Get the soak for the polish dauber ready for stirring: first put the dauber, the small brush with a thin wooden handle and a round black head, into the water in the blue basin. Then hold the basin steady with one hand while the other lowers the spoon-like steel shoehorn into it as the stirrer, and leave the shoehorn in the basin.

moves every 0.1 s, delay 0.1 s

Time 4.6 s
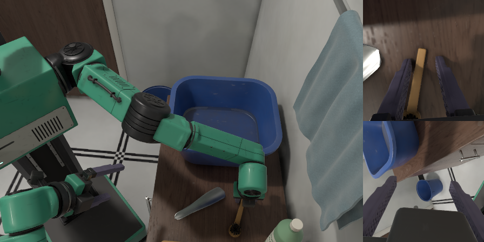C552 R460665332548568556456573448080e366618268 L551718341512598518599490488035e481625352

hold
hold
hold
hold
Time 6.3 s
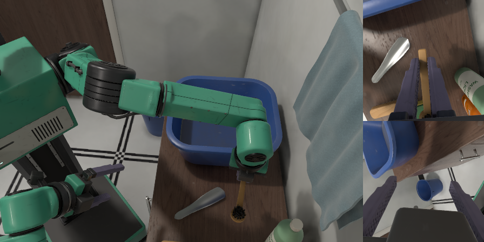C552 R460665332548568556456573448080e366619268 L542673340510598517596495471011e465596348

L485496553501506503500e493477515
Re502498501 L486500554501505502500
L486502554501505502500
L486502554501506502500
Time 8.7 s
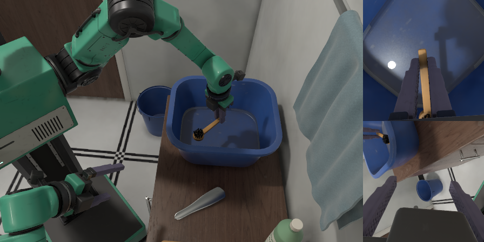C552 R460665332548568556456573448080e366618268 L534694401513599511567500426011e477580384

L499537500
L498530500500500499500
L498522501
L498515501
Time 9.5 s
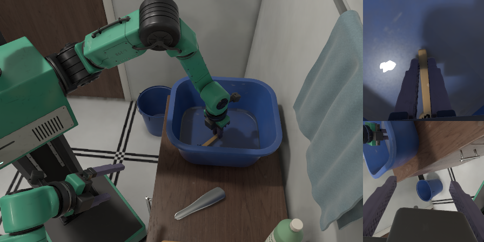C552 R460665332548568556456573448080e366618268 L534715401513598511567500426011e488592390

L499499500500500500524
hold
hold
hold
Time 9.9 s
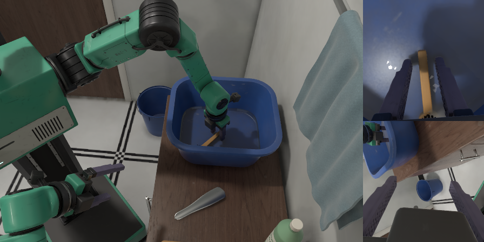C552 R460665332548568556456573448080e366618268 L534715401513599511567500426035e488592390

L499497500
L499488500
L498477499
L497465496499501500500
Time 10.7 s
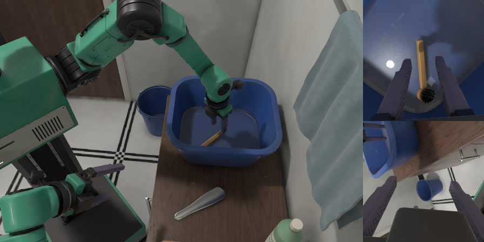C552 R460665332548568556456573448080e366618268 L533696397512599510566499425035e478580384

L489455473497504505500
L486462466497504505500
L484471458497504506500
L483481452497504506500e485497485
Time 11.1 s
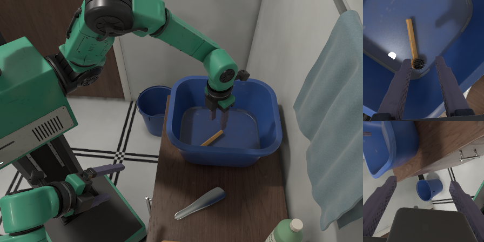C552 R460665332548568556456573448080e366618268 L528677385506600505561500421035e465573376

L482490449497503505500
L482497449497503504500e489504479
L481504449497503504500e491509475
L481512450496504505500e498512479
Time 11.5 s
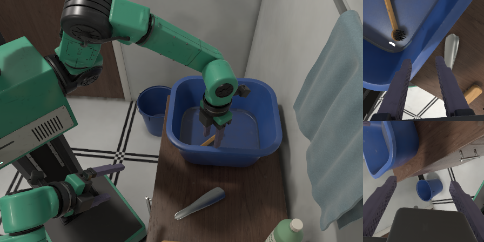C552 R460665332548568556456573448080e366618268 L522671364500600501557501418035e458573368

L482521453496504505500
L486532461496504505500
L489542470496504505500e520521486
L491546478496504505500e517527480
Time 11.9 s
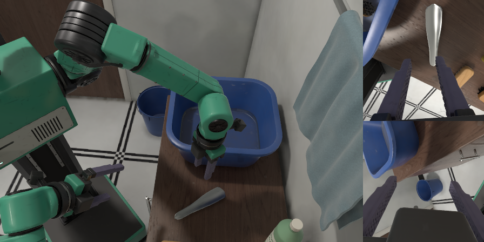C552 R459665332548568556456573448080e366618268 L515680344493600497552501415035e460578360

L492546484496503504500e515530480
L494539490497502502500e512526485
L497529495e508521489
L498516498e504512493
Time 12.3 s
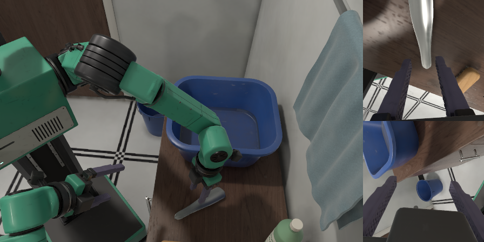C552 R460666332548568556456573448080e366618268 L512699337486599493548501412035e466590353

hold
hold
L499500501
hold
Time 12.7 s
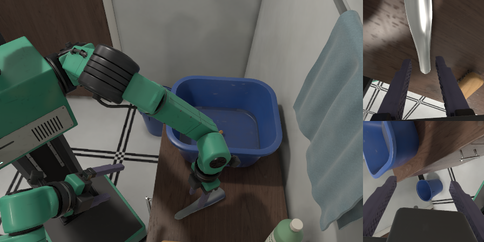C552 R460665332548568556456573448080e366618268 L512703336487599493548500412035e467592351

hold
hold
hold
hold
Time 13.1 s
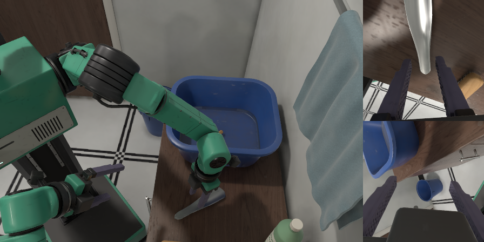C552 R460665332548568556456573448080e366618268 L512704336487599493548500412035e467592351

L494510498500500500510e497510492
L490520496e493518484
L490526495e493522483
L491527496e496523485
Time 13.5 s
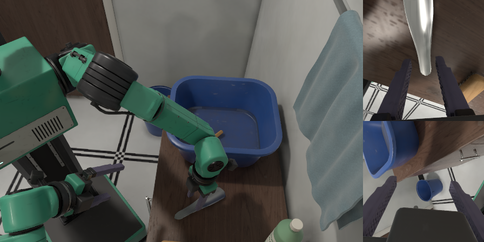C552 R460665332548568556456573448080e366618268 L510708335486599493548500412040e465596348

L493522498e498519490
L496514499e499513494
L498507500
hold
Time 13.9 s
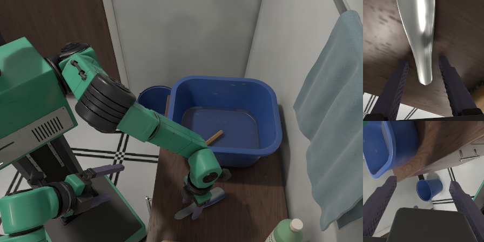C552 R460666332548568556456573448080e366618268 L507718334486599493548500412045e464604343

hold
hold
L500499501500500500460
L500499501500500500460
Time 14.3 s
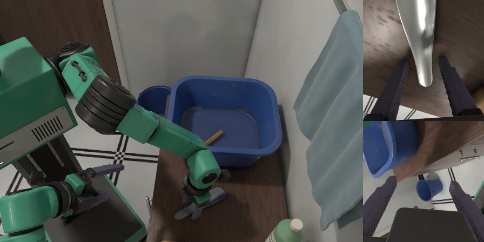C552 R460665332548568556456573448080e366618268 L507718334487599493548500412045e464604343

L499499501500500500460
L499499501500500500490
L499495500500500500490
L499488500500500500490
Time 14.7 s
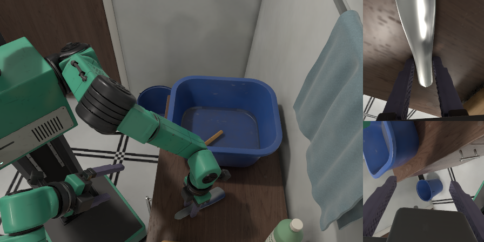C552 R460665332548568556456573448080e366618268 L507718334487599493548500412027e464604343

L499477501
L499466501
L499457501500501500500
L498451501500502500500
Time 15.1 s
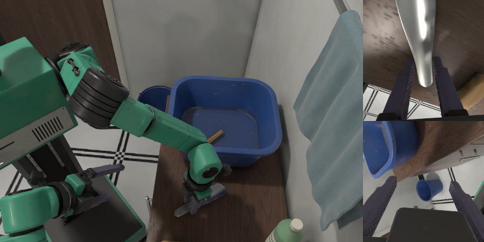C552 R460665332548568556456573448080e366618268 L508709334487599493548500412027e460599343

L499447501500503501500e485474510
L499446502500503501500e490472516
L501448508500503501500e495471522
L502452518500504501500e496475522
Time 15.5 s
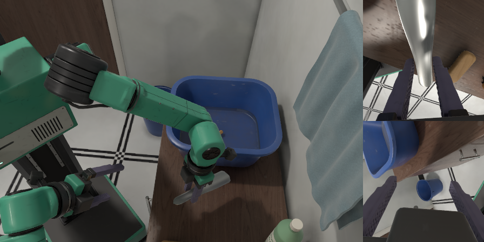C552 R459665332548568556456573448080e366618268 L507687334487599493545499411027e453587348

L505461530500504501500e497481518
L506473541500504501500e502486517
R503501504 L507486549501503501500e508489517
R509502511 L508496552501503500500
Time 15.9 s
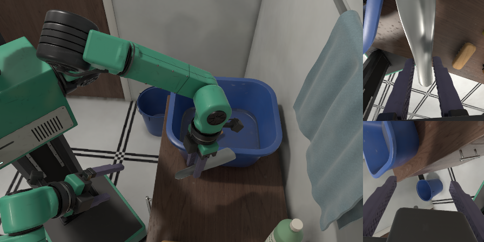C552 R459665332548568556456573448080e366618268 L509671346486599493540499408027e451577357

R515503518 L509501553501503500500e514496513
R522505524 L509503554501503500500e517499513
R526506529 L509503554501503500500
R529506532500500500500 L509503554500503500500
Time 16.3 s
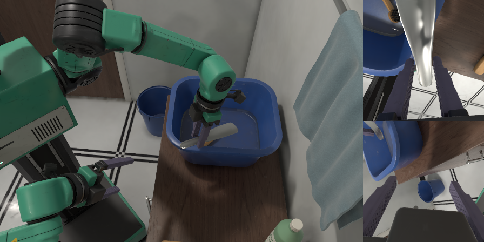C552 R466667339547568556456573448080e375617270 L513670368485599493536499407027e457574364

R530507534e543497520 L509503554500503500500
R531508534 L508503553501503500500
R530508532 L508502552501503499500
R527509530 L507502551501503499500
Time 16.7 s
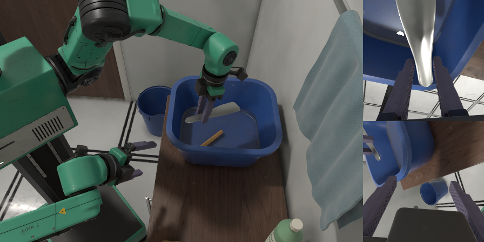C552 R480671353547569556456573448080e394616278 L517672391485599493532499405027e466574374

R522509526 L506502545
R517507520 L504501537501502500500
R511505513 L502500524
L500500510
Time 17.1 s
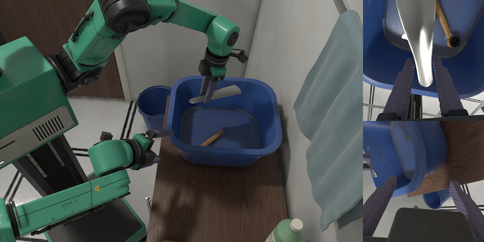C552 R490675365547568556456573448080e405620288 L520673410485599494529499404027e472576383

L499499502
hold
R499499500500500500500
hold
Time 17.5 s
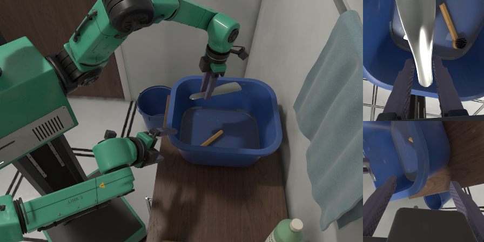C552 R491676366547568556456573448080e407620289 L520673413485599495529499404027e473576384

hold
R503506505500500500480
R507512510
R510516515
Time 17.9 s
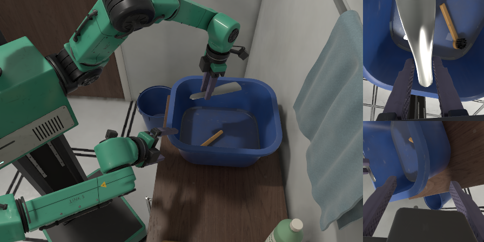C552 R493677367547568556456573448080e408621290 L520673413485599495529499404027e473576384

R512517516
R510515514
R506511510
R502505504499501499500
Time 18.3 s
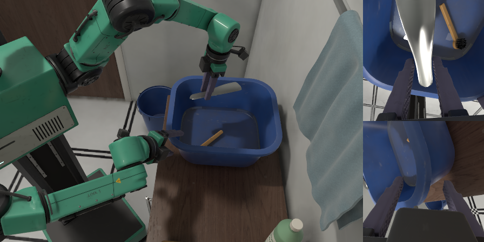C552 R498684373547568556456573448060e413627297 L520673413485599495529499404027e473576384

hold
hold
R499499500
R499499500500500500460
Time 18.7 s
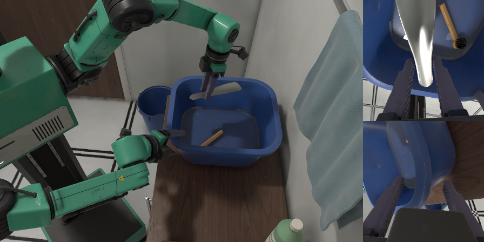C552 R498686374547569555456573448060e414627299 L520673413485599495529499404027e473576384

R499499501500500500460
R499499500500500500460
R498499500500500500460
R497500499500500500476
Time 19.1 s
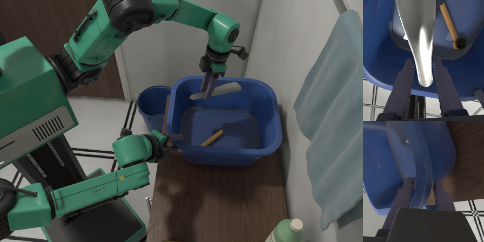C552 R499685375547568555456573448024e414627299 L520673413485599495529499404027e473576384

hold
hold
hold
hold
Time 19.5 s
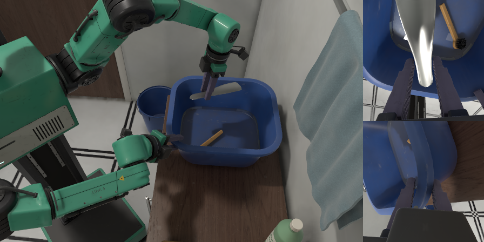C552 R499685375548568556457573447024e414628299 L520673413485599495529499404027e473576384

L498508500
L498519500
L499529500
L499535499
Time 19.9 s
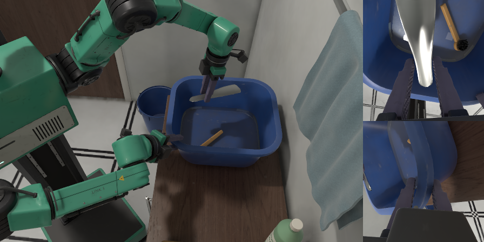C552 R499685375548568556457573447024e414628299 L520678413484599495529499404027e475578385

L498541499
L498544499
L499544500
L499541500
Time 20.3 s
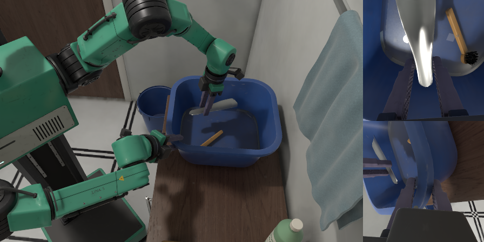C552 R499685375548568556457573447024e413628299 L520696413484599495529499404027e483585389

L499535500
L499529500
L499521500
L498513499
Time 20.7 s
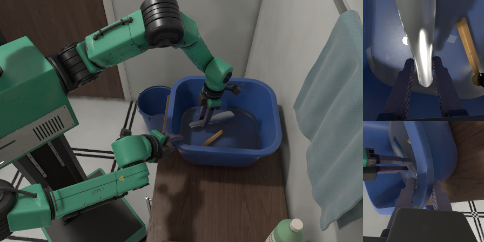C552 R499685375548568556457573447024e413628298 L521712413484599495529499404027e490594394

L498506499
hold
hold
hold
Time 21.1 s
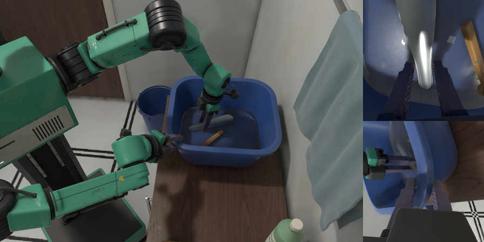C552 R499685375548568556457573447024e413628299 L520716412485599495529499404027e491596395

hold
hold
hold
L498498500
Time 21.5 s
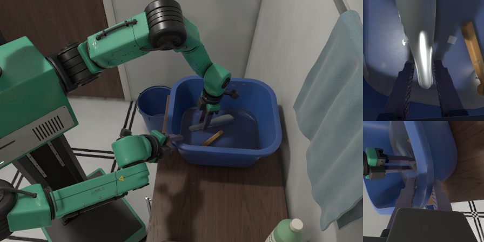C552 R499685375548568556457573447024e413628299 L520716412485599495529499404027e491596395

hold
hold
hold
L499499499500500500514
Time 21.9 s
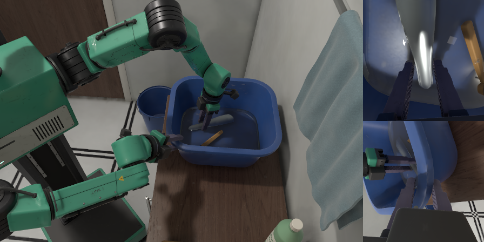C552 R499685375548568556457573447024e413628299 L520716413485599495529499404027e491596395

hold
L499498500
hold
L499493500
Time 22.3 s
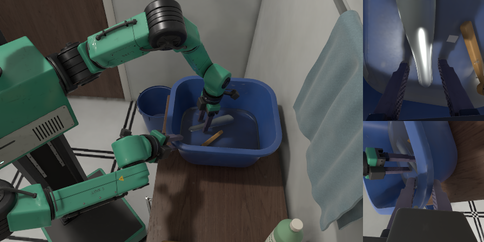C552 R499685375548568556457573447024e413628299 L520716412484599495529499404041e491596395

L499484500
L498472500
L498460499
L498453499
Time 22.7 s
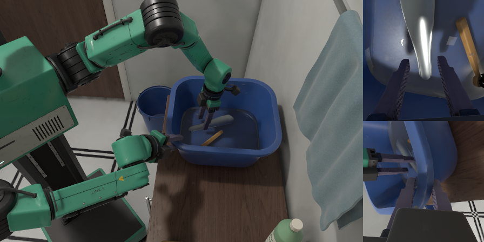C552 R499685375548568556457573447024e413628299 L520709412485599495529499404041e488592393

L498449500
L498447500
L497447500
L495448499e477481490
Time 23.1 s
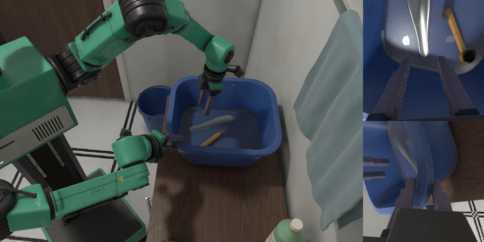C552 R499685375548568556457573447024e414628299 L520688412486599495529499404041e479581387

L491450498
L488455498
L488464498
L491476498
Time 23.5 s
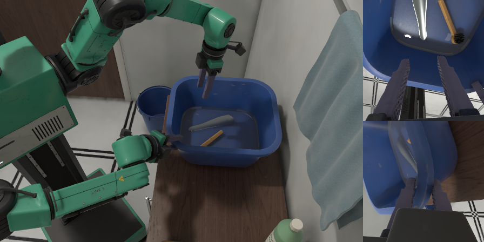C552 R499685375548568556457573447024e414628299 L517667412486599495529499404041e468573382

hold
hold
hold
L498499500
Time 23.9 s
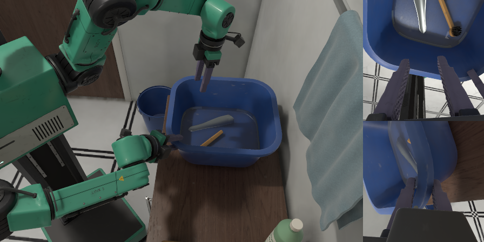C552 R499685375548568556457573447024e414628299 L515661411485599495529499404041e465571381

R498500499500501501536
hold
hold
hold
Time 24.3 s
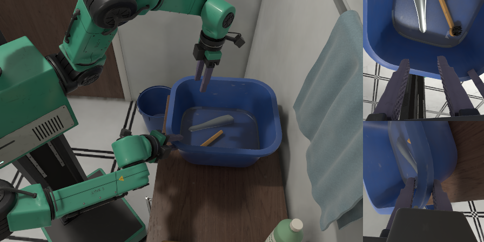C552 R499686374548568556457573447039e413628299 L515661411485599495529499404041e465571381

hold
R499499501
R496495498
R491488492
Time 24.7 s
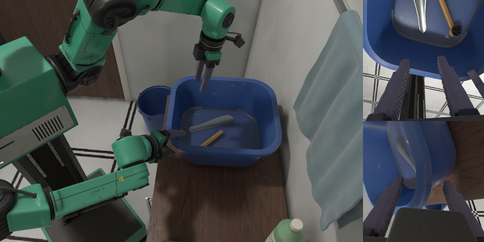C552 R499686374547568555456573447060e414628299 L515661411485599495529499404041e465571381

R485480484
R478474479e483477478
R472470477
R467470477
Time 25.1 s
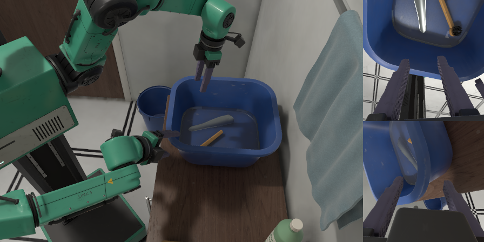C552 R493678368548568555456573448060e409620292 L515661411484599495529499404041e465572381

R467474480
R472480485
R481487491
R491494496
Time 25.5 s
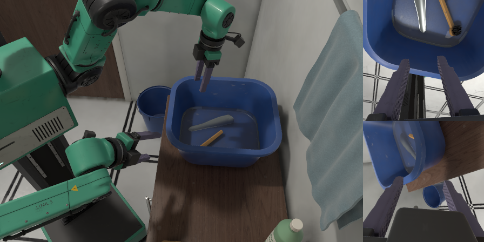C552 R480667359548568555456573448060e396612281 L515661411484599495529499404041e465572381

hold
R499500501
hold
hold
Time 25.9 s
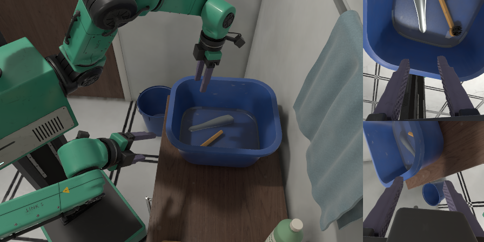C552 R479666358548568555456573448060e395611280 L515661411484599495529499404041e465572381

hold
hold
hold
hold
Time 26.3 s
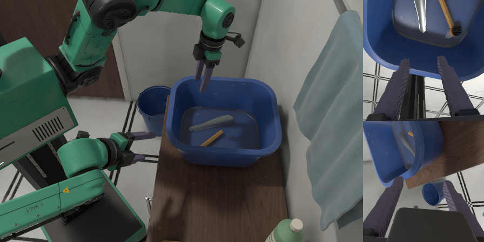C552 R478666358547568555456573448060e395611280 L515661411485599495529499404041e465572381

hold
hold
hold
hold
